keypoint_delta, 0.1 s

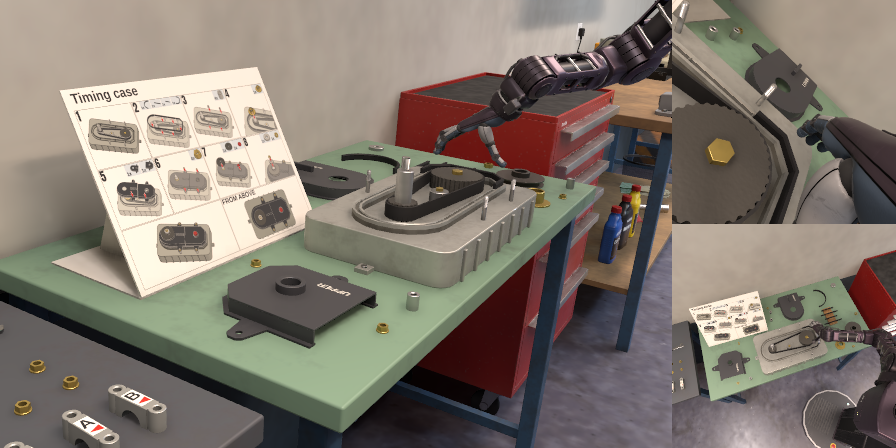R 284 355 1420, 0 100 -1, -85 0 52, 81, tips 13 -28 91, 18 108 91, 4 109 92, -11 109 89, -26 104 71. Base. Camera 455, 2 33 94, 100 -7 0

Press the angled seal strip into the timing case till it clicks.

R498509497501500502501500502t500499500i500501500m500500500r500500500l500500500 B500500500
